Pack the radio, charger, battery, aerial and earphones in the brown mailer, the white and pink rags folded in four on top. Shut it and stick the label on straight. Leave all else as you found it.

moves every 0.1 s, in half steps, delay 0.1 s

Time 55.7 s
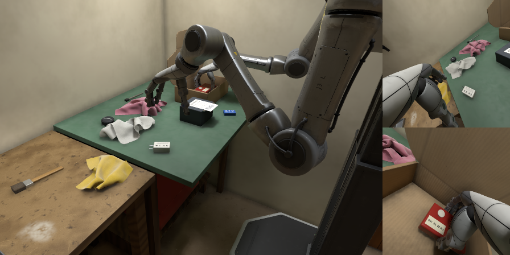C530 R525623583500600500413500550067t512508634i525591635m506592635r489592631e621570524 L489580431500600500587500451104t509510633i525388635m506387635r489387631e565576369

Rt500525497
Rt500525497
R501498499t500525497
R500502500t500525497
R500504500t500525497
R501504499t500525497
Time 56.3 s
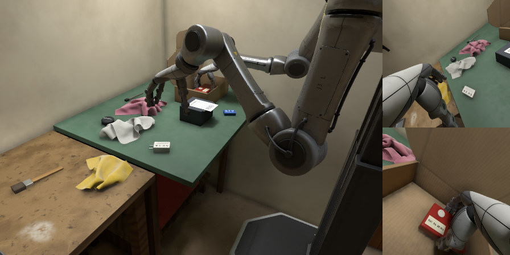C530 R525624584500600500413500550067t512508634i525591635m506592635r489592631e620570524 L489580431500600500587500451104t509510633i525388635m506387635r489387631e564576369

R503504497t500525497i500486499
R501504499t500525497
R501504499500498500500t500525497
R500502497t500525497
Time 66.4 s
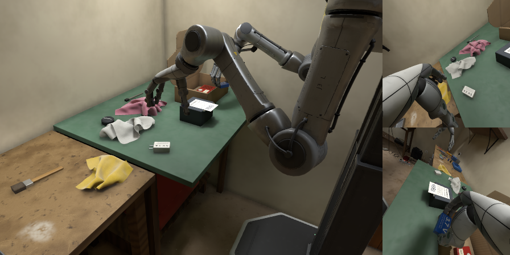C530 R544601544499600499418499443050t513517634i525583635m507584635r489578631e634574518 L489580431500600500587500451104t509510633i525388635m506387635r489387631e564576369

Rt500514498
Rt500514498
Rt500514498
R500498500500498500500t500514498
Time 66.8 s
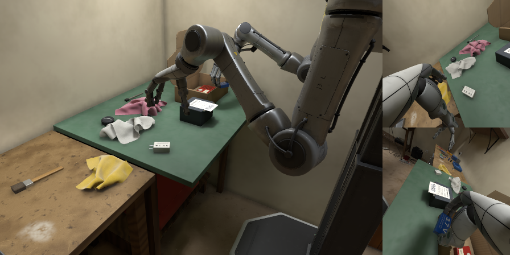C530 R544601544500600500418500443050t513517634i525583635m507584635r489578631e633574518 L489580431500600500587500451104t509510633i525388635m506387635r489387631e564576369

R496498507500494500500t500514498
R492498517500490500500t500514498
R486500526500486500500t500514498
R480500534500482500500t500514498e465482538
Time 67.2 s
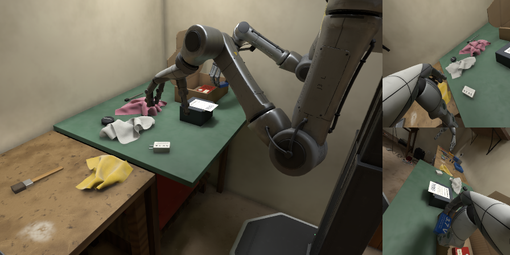C530 R543601547500600500421500438050t513517634i525583635m507584635r489578631e630572523 L489580431500600500587500451104t509510633i525388635m506387635r489387631e564576369

R476500541500478500500t500514498
R473500544501476501500t500514498
R475498545501476501500t500514498
R475500543500476500500t500514498
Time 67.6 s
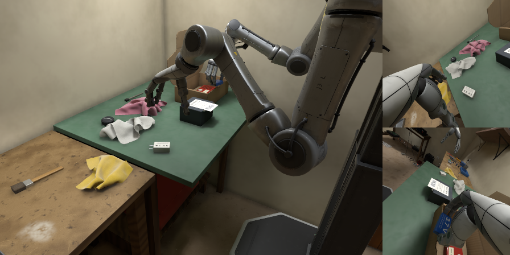C530 R537601556500600500433500426050t513517634i525583635m507584635r489578631e622566534 L489580431500600500587500451104t509510633i525388635m506387635r489387631e564576369

R478506537500478500500t500514498
R483516528501482501500t500514498
R492526514501490501500t500514498
R499530504t500514498
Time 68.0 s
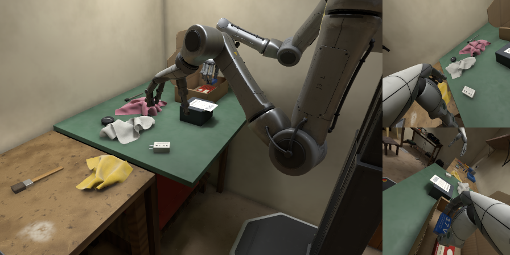C530 R532605564500600500445500416050t513517634i525583635m507584635r489578631e615561541 L489580431500600500587500451104t509510633i525388635m506387635r489387631e565576369

R501524499t500514498
R501516499t500514498
R501506499500498500500t500514498
Rt500514498
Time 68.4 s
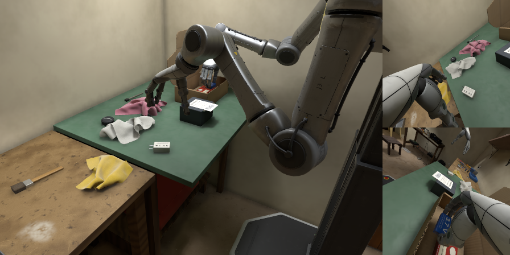C530 R532610564500600500446500416050t513517634i525583635m507584635r489578631e615561540 L489580431500600500587500451104t509510633i525388635m506387635r489387631e565576369

R501498499t500514498
Rt500514498
R501500499t500514498
R501504499t500514498
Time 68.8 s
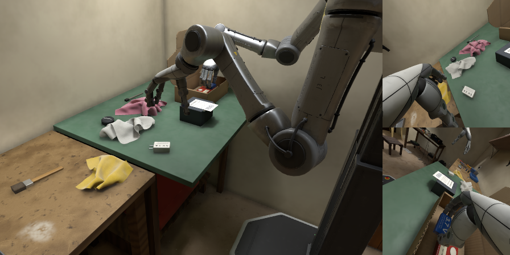C530 R532610564500600500447500416050t513517634i525583635m507584635r489578631e615561541 L489580431500600500587500451104t509510633i525388635m506387635r489387631e565576369

R501512499t500514498
R501522499t500514498
R501530499t500514498
R503534500t500514498
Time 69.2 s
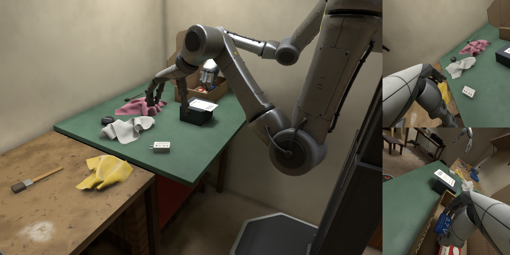C530 R532615564500600500446500416050t513517634i525583635m507584635r489578631e614561540 L489580431500600500587500451104t509510633i525388635m506387635r489387631e565576369

R504536499501498501500t500514498
R503534497t500514498
R501528499t500514498
R501518499t500514498
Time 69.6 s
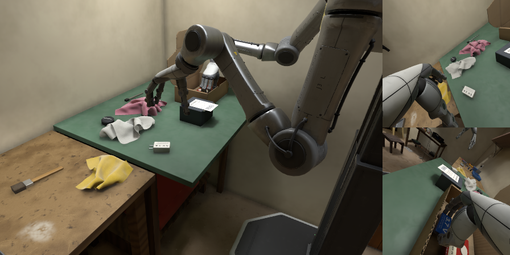C530 R532623565500600500447500415050t513517634i525583635m507584635r489578631e613561539 L489580431500600500587500451104t509510633i525388635m506387635r489387631e565576369

R501510499t500514498
Rt500514498
R501498499t500514498
Rt500514498
Rt500514498
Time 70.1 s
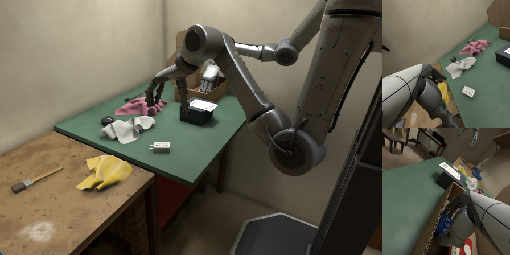C530 R532625565500600500447500415050t513517634i525583635m507584635r489578631e613561539 L489580431500600500587500451104t509510633i525388635m506387635r489387631e565576369

R501498499t500514498 L501498499
R501502499t500514498
R501504499t500514498
R501504499501500499500t500514498
R501504499t500514498
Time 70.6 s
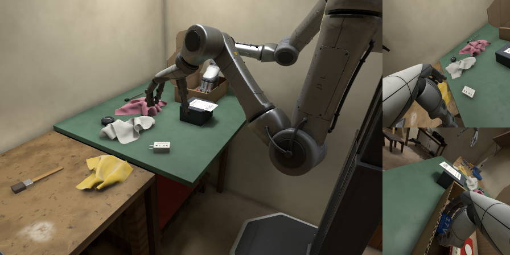C530 R532626565500600500447500415050t513517634i525583635m507584635r489578631e612561539 L489580431500600500587500451104t509510633i525388635m506387635r489387631e564576369

R501504499t500514498
R501502499t500514498
Rt500514498
Rt500514498
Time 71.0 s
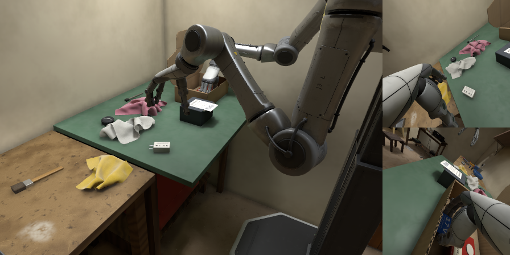C530 R532627565500600501447501415052t513516634i525584635m507584635r489578631e612561539 L489580431500600500587500451104t509510633i525388635m506387635r489387631e564576369

Rt500514498i499492499
Rt500514498
Rt500509499i500495499m500496499
Rt500501500i500499500m500499500
Rt500499500i500501500m500501500r500501500
hold
Rt500499500i500501500m500501500r500502500
Ri500501500m500501500r500502500
Rt499496500i500504500m500504500r500505500
Ri500505500m500505500r500507500
Rm500504500r500510500
hold
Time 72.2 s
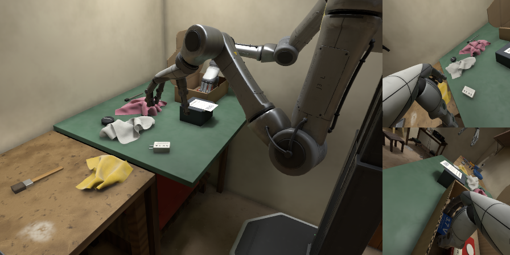C530 R532627565500600501447501415061t512512634i525589635m507589635r489585632e612561539 L489580431500600500587500451104t509510633i525388635m506387635r489387631e564576369

hold
hold
R503486497 L500502500500504500500t500497501i500503501m500503500r500503500
R503470497500502500500 L500506503500508500500t501494501i500506501m500506500r500506500
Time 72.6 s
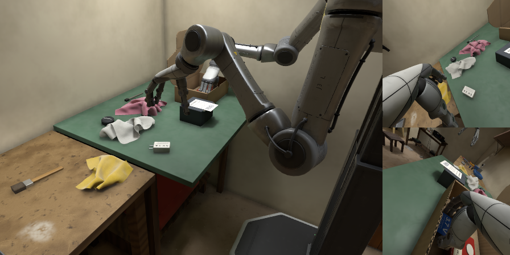C530 R532626565500600501447501415063t512511634i525590635m507590635r489591632e612561539 L489580431500600500587500450104t509510633i525388635m506387635r489387631e564576368

R501454499500506500500e503502497 L499510504500512500500t501491500i500509500m500509500r500509500
R500440497497508500500 L497514506500514500500t502490500i500510500m500511500r500510500
R501426496497508500500 L496518507501518501500t502491499i500509499m500511500r500511500
R500420497500508500500 L496520510501522501500t502490500i500510500m500511500r500511500
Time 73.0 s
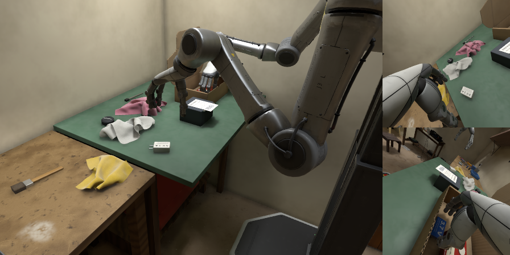C530 R532617564500600500444500417063t512511634i525590635m507590635r489591632e614561539 L488582433500600499582499443087t510501634i525398636m506396635r489396631e563575367

R504430493500514500500 L496522510500522500500t500499500i500500499m500501500r500506500
R510448490499522499500 L496520510500522500500t501488500i500506500m500504500r500506500
R513470487499526499500 L496520510503522500500t500499500i500501500m500501500r500501500
R511484486500530500500 L496520510503522500500t501496500i500506500m500505500r500503500
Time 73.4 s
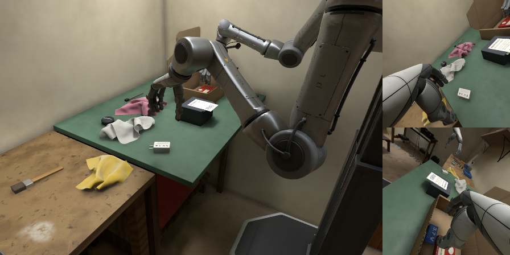C530 R533602563500600500433500426063t512511634i525590635m507590635r489591632e620564536 L487588436500600499570499429069t512490634i525405635m506405635r489407631e560573361

R513492487500532500500 L496520510501522501500t500493500i500505500
R514496486499532501500e517524460 L494520509500524500500t501480498i499512499m500506499
R515498484500532500500 L496520510500524500500t500499500i500501500m500501500
R515498484500532500500 L496522510501522501500t499507500i500497500
